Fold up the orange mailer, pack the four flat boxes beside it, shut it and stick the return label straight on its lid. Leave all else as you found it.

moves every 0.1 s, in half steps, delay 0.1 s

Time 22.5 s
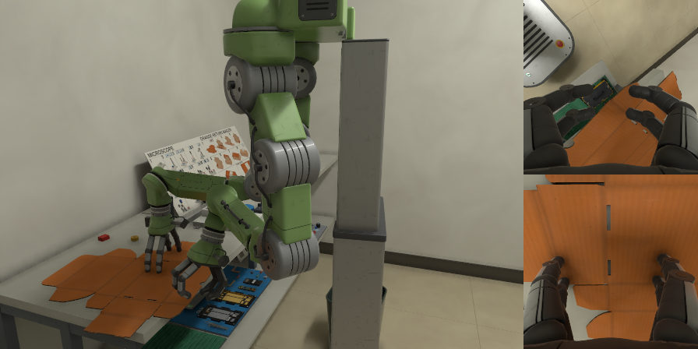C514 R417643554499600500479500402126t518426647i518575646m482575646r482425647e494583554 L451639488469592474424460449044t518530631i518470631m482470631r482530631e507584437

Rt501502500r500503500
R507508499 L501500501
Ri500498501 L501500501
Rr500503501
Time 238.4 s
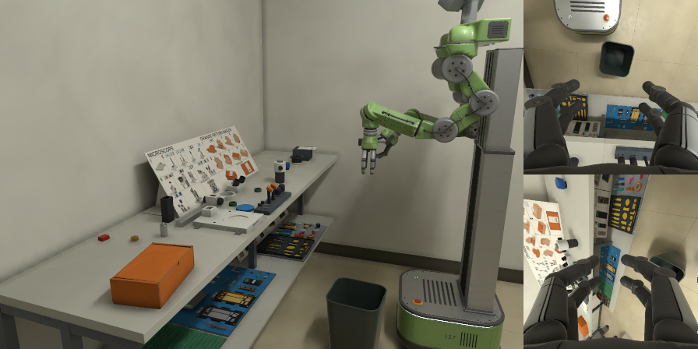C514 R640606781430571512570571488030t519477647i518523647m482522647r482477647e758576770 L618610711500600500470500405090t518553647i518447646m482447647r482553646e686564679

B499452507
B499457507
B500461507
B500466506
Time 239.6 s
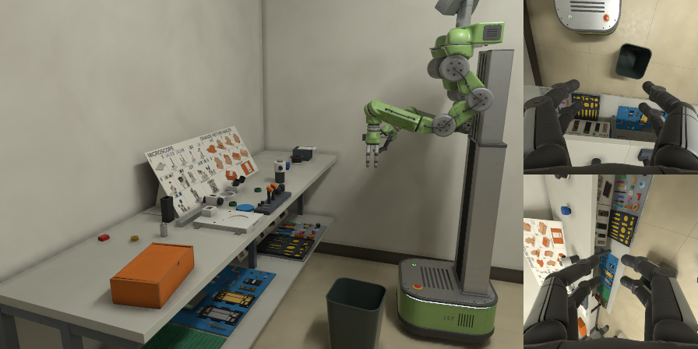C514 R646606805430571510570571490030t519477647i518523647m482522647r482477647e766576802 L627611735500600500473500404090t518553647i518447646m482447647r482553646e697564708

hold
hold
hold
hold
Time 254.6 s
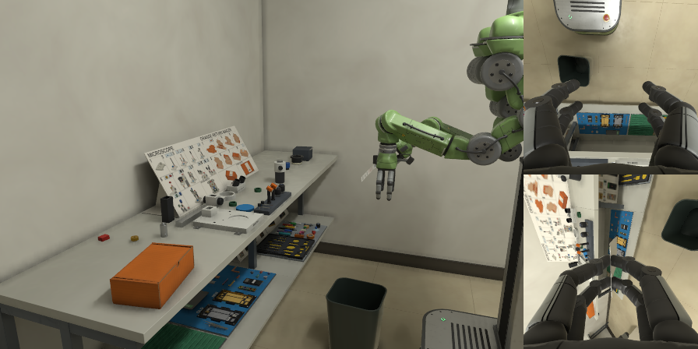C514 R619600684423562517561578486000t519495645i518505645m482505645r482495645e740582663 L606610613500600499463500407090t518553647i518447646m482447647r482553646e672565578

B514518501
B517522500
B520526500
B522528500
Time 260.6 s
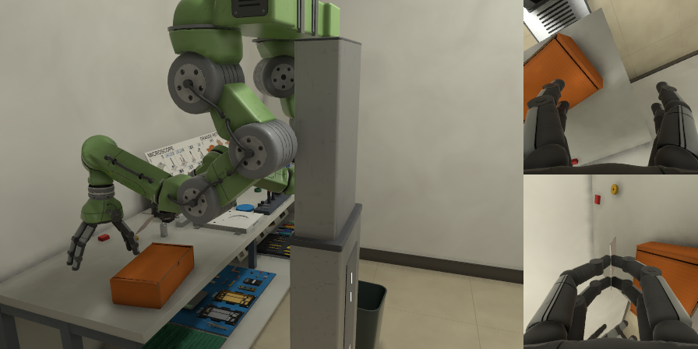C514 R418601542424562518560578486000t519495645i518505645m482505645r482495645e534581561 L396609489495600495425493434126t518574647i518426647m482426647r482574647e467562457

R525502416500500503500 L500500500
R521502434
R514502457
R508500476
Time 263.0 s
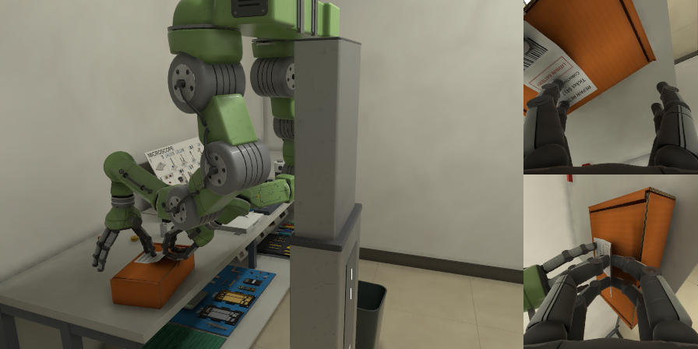C514 R429622522424562518561578486000t519495645i518506645m482506645r482495646e525582571 L399624516495600496426494433126t518574647i518424646m482426647r482574647e458570466

Rt500499500r500499500 Li500503501
Rt500499500i500501500m500501500r500498500
Rt500498499i500501499m500501499r500498499
Rt500494500i500505500m500505500r500494500 Li500503501m500501500
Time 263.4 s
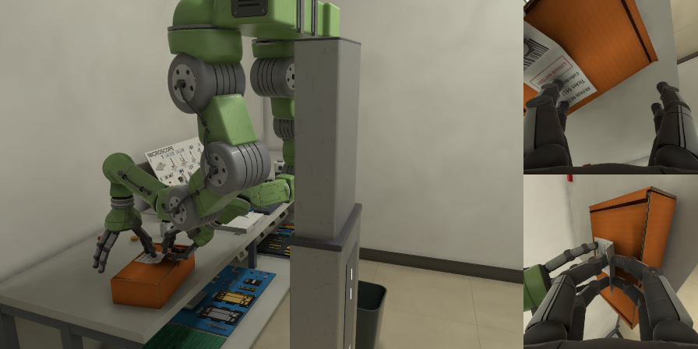C514 R429621522424562518560578486000t519492646i518509646m482509646r482493646e525582571 L399625516496600497426495433126t518574647i518424646m482426647r482574647e458570466

Rt500488500i500512500m500512499r500489500 Li500504502
Rt500490501m500513500r500489501
Ri500507501m500511500 Lm500501500
Rm500507500r500496501 Li500504502
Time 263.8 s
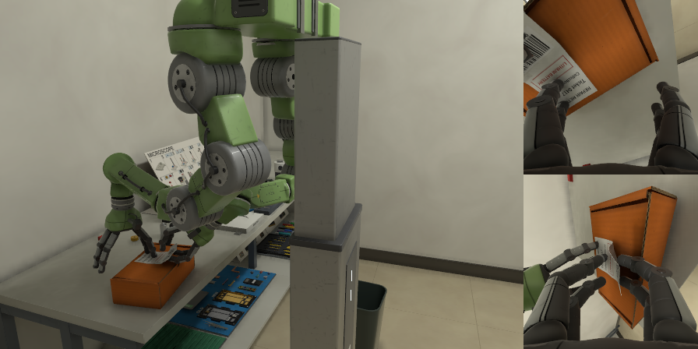C514 R429621522424562518560579486023t519481646i518520646m482523647r482482646e525582571 L399625516496600497426495433126t518574647i518425646m482426646r482574647e458570466

Li500505502
Rt500499500m500501499
R506498497
R510498496m500497500
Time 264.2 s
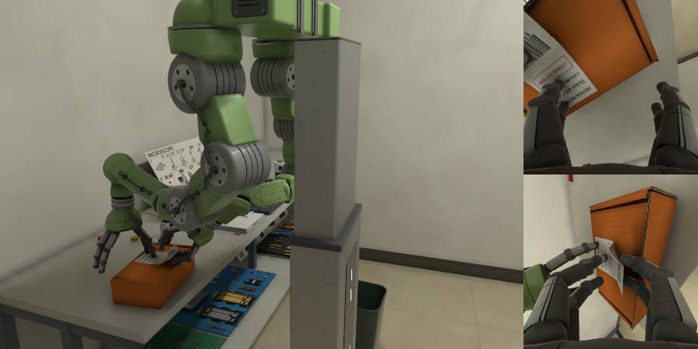C514 R429621522423562518560579486025t519480646i518521647m482525646r482481647e525582571 L399625516496600497426495433126t518574647i518425646m482426646r482574647e458570466

R520498495m500496501
R533498494m500496501 Li500506502
R540500493m500497500 Li500506502m500503502
R538500491i500498498m500498500 Li500507502
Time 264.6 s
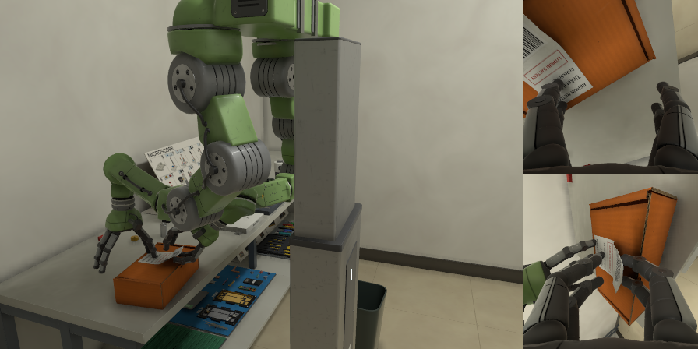C514 R436621520423562517560579486025t519480646i518521648m482521647r482481647e524581575 L400625516496600497426495433126t518574647i518424646m482422645r482574647e459570466

R526500495 Lm500506503
R511498498
Ri500498498 Li500509503m500507503
hold
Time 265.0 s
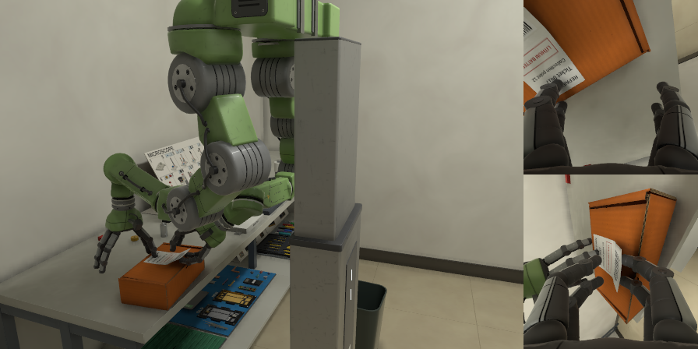C514 R437621520423562517560579486024t519480646i518520647m482520647r482481647e522581577 L400625516496600497426495433126t518574647i518424645m482423646r482574647e458570466

L500502497497500503500m500508503
Ri500498499 L500494503497506503500i500509504
Ri500498499 L507486507497510503500m500508502
L533488500497508503500m500504501
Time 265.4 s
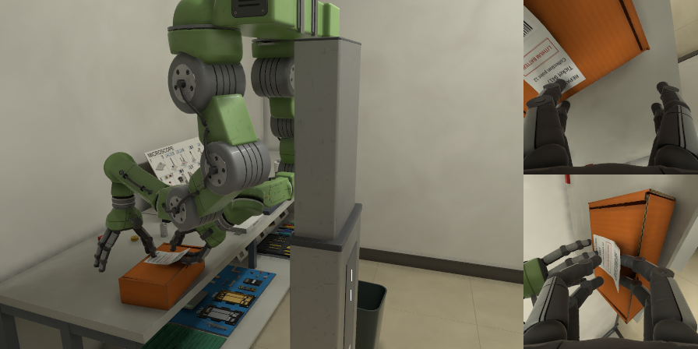C514 R438621520423562517560578486023t519480646i518519646m482520647r482481647e522581577 L400624517495600496423494436126t518574647i518431648m482430648r482574647e458569467

Re500502500 L557494488i500498500m500497499e538494470
L553504486i500494498m500495498
Ri500501500 L530514491
L510518496i500496498
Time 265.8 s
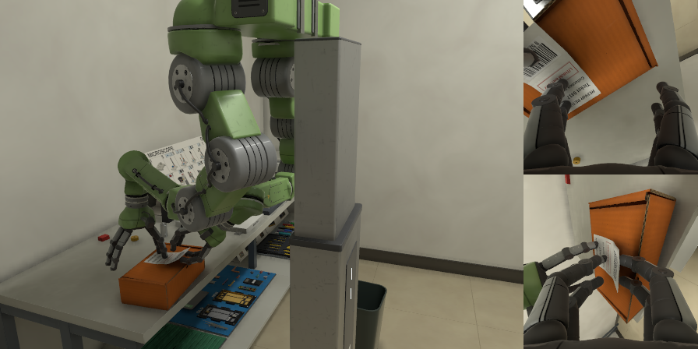C514 R438621520423562517560578486023t519480646i518519646m482520647r482481647e522581577 L409624515494600496422493437126t518574647i518428648m482427647r482574647e464569462

Ri500501501 L503520497m500499500
L501518499i500498499m500499500
R503500500 Li500498499
R507500499i500501501 Lm500499500
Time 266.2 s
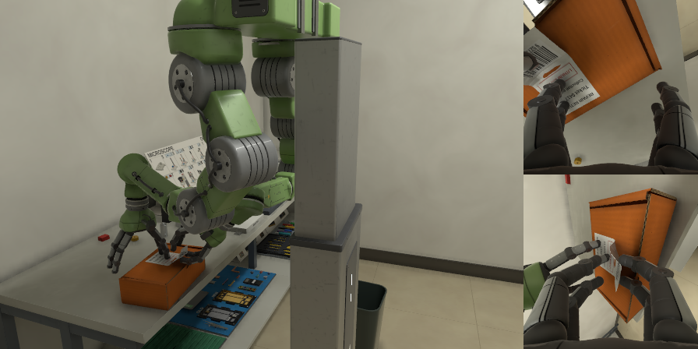C514 R438621520424562518560578486024t519480646i518520647m482520647r482481647e522581577 L409625515496600498422496438126t518574647i518427647m482426646r482574647e464570461

R511498498 Li500498499
R514498498
R514498495 Lm500503502
R516496493 Li500502501
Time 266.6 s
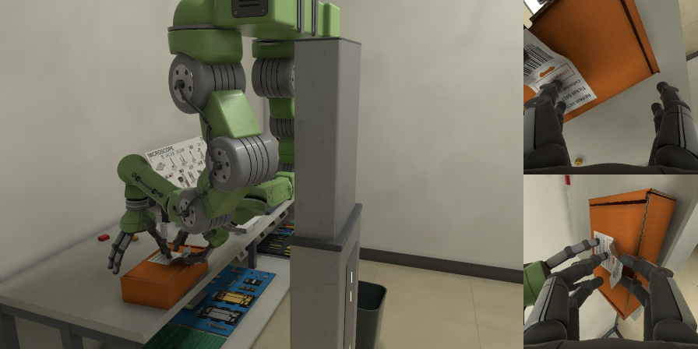C514 R441621519423562518560579486025t519480646i518521648m482520647r482481647e521581578 L410626516496600498422496438126t518574647i518422645m482420644r482574647e465570461

R514496492i500499499 Li500504502m500507504
Lm500510504
R506496497i500498498 Li500507503m500512505
Ri500498498 Li500508504m500514505
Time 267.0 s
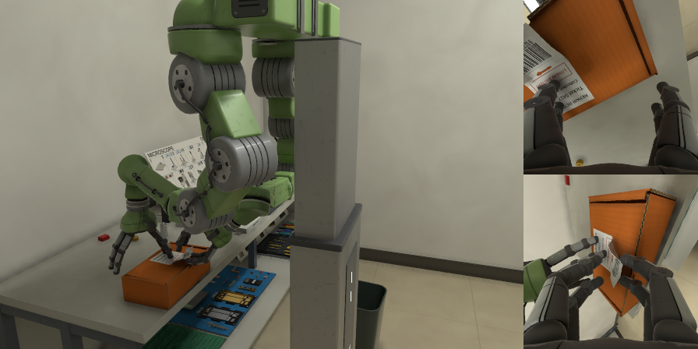C514 R442621519423562517560579486025t519480646i518521648m482520647r482481647e519581579 L410626516497600498421496439126t518574647i518421644m482419644r482574647e465570461

Ri500497497 Li500509504m500515506
L497510497i500509504m500516506
R503498497 L494516497i500510504m500516506
L490520498i500510504m500517506
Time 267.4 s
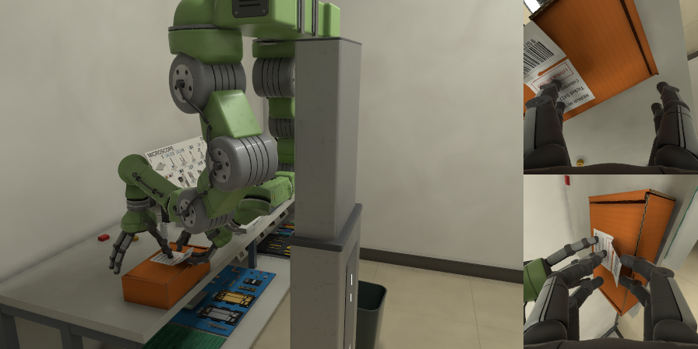C514 R442621519423562517560579486025t519480646i518521647m482520647r482481647e519581579 L410626516497600498421496439126t518574647i518422645m482420644r482574647e465570461

Ri500497498 L487522498i500511504m500519506
R501498499500500497500 L486520500i500512505m500520507
R501496499496502484500 Li500514505m500521507
R501496499493502469500 Lm500523508
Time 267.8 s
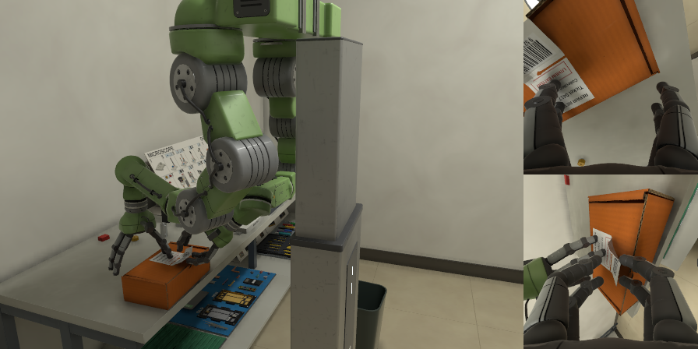C514 R443621518426565517563576486023t519480646i518519646m482520647r482481647e520581578 L409626516498600500420498440126t518574647i518422645m482421644r482574647e463570462

R501496499491500462500i500499500 Li500515506m500523508
R499498499491500462500i500501501 Li500515505m500523507
R499500499493500463500i500502501 Li500516505m500524507
R497502497493500463500 Li500516505m500524507
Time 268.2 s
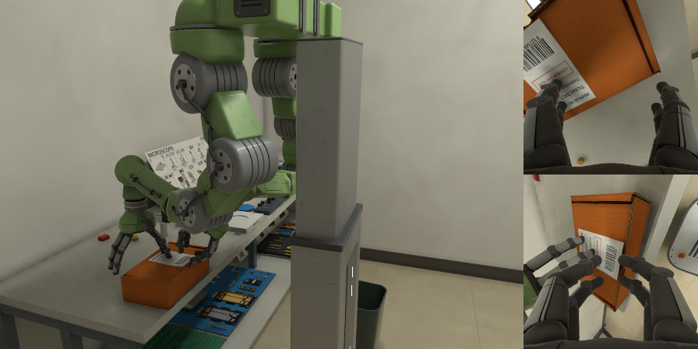C514 R444621518446583513581555482023t519480646i518519646m482520647r482481647e524582570 L409626517498600500421499439126t518574647i518424646m482423645r482574647e463570462

R497504497493500463500i500501501 Li500516505m500525507
R497504500491500464500
R497502500494500479500 Li500516505m500525507
Lm500526508
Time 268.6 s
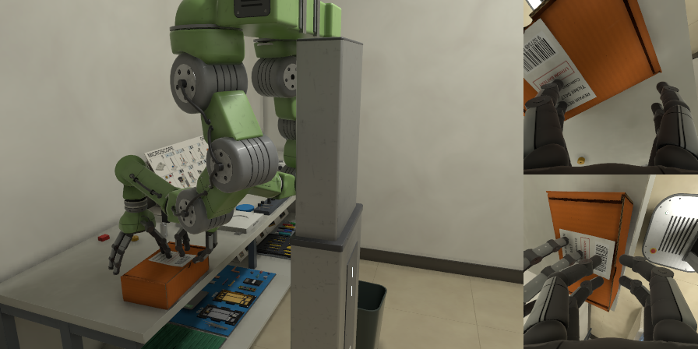C514 R445622517466594507592534479024t519480646i518520647m482520647r482481647e522583561 L409626517498600500421499439126t518574647i518424646m482423645r482574647e463570462

Li500517506
R496500501 Lm500527508
hold
Li500517505m500527507
Lm500527507
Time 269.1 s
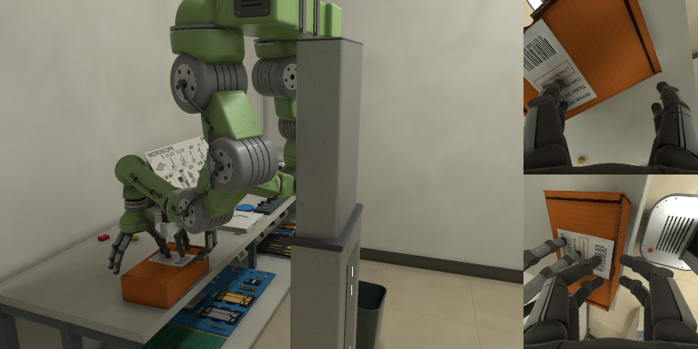C514 R445622517466594508592534479024t519480646i518520647m482520647r482481647e522583561 L409626517498600500421499439126t518574647i518425647m482424646r482574647e463570462

hold
Lm500527507
R500498503t500498500i500502500m500502500r500497500 L492520494
R519482520t500492500i500508500m500508500r500491500 L494510505490502510500m500528507
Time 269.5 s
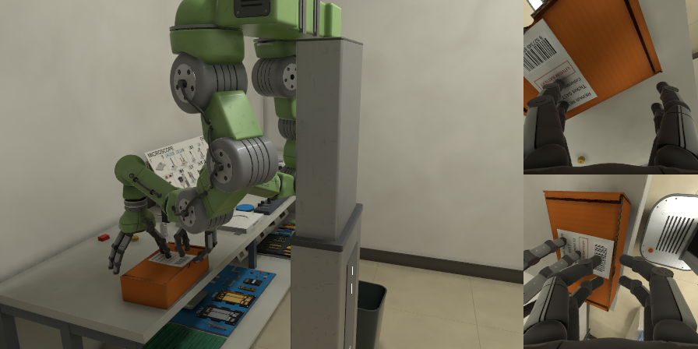C514 R445621517466594508592534479025t519480646i518520647m482520647r482480647e522583561 L409626517498600500421499439126t518574647i518426647m482425646r482574647e463570462

R541462541t500487500i500513500m500513500r500487500 L499500517490510510500
R546458564 L514500517m500524505
R541466579 L525504509491502508500i500506502m500518504
R537474586 L541510497i500498500m500512502
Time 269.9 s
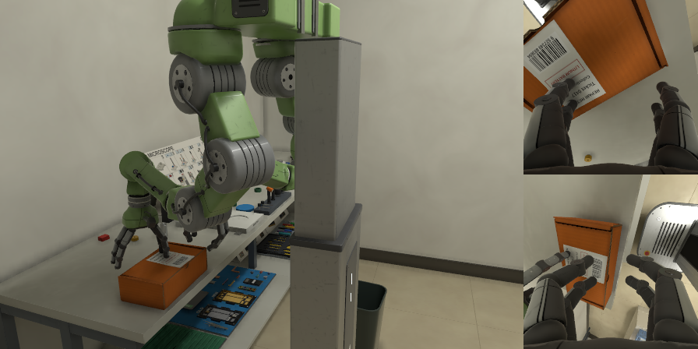C514 R454614530467594507592534479049t519467646i518532647m482533647r482468647e535578568 L411624520496600499418496443118t518574647i518441651m482443651r482574647e464569463

R534476589501502499500 L554514488i500488497m500504501
R534476586e601454441 L561516486i500487496m500495500
R533476582e589454405 L560516491i500490496m500488498
R521484552e552470421 L546516493m500482497
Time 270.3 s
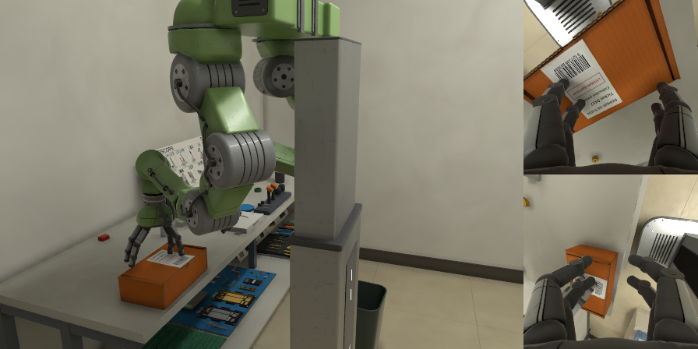C514 R461609548467594507592534479050t519467646i518533647m482533647r482467647e555568555 L422624520494600499419494442126t518574647i518429648m482449652r482574647e469569457

R508494520 L526514490i500497499m500480495
L502512473m500481495
L484508457m500485495
L479506446i500501500m500490496
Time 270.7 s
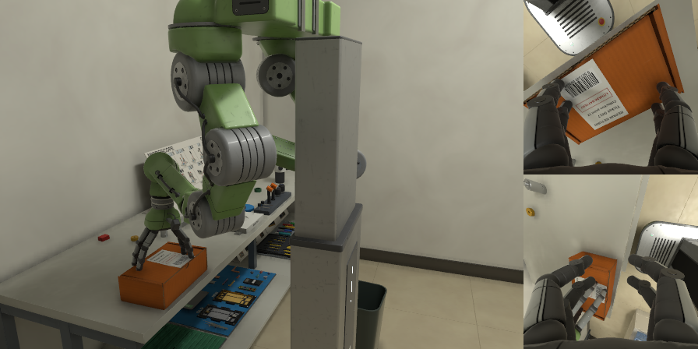C514 R462608551467594508592534479050t519467646i518533647m482533647r482467647e557567551 L424625514494600497418494443126t518574647i518423646m482425646r482574647e471569453

L479504443
L469502464i500504502m500499499
L455500490i500505502m500503501
L445500508i500506502m500505502
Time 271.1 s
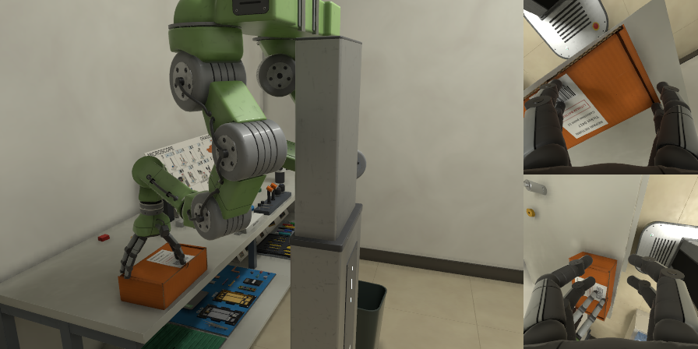C514 R463608550467594508592534479050t519467646i518533647m482533647r482467647e557567551 L418625507495600497418494443126t518574647i518423646m482421645r482574647e472569453

L443502512i500506502
L443502507m500504502
L448500497m500505502
L462500492i500504502
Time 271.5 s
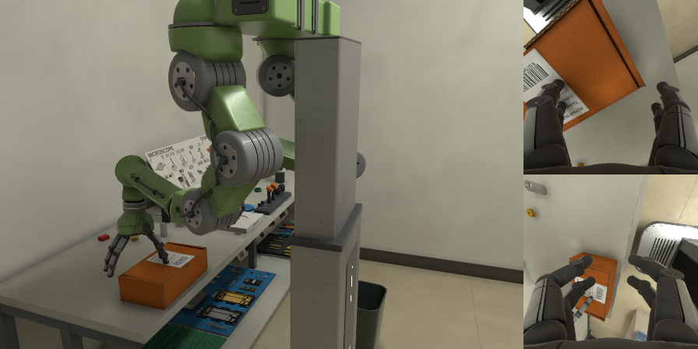C514 R462608551467594508592534479050t519467646i518533647m482533647r482467647e557567551 L405625509495600497418494443126t518574647i518426646m482423645r482574647e466569459

L479502492i500504502m500506503
Lm500506503
hold
Lm500508503
hold
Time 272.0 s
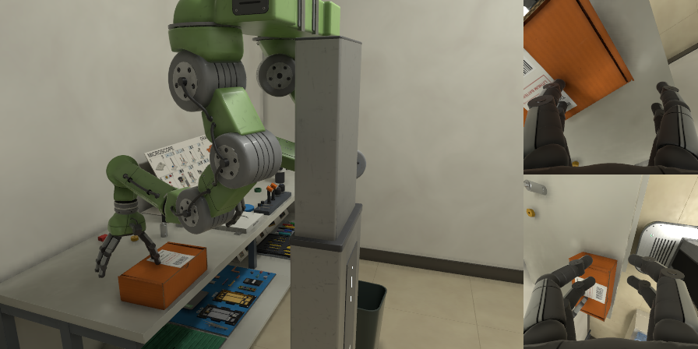C514 R462608551467594508592534479050t519467646i518533647m482533647r482467647e557567551 L404625508495600497418494443126t518574647i518426647m482424646r482574647e465569460

Lm500508503
Li500503501
Lm500508502
R496502498
hold
R499500499 Lm500508503
L499504496
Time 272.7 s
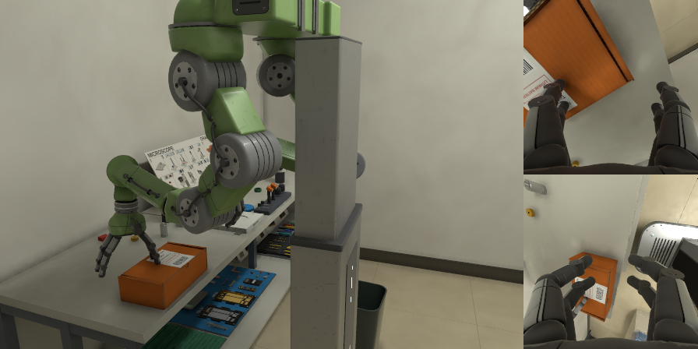C514 R462608551467594508592534479050t519467646i518533647m482533647r482467647e557567552 L404625508495600497418494443126t518574647i518427647m482426646r482574647e465569460

hold
L497494494i500502500
L493474493
L488450487499502501500i500499500m500505502
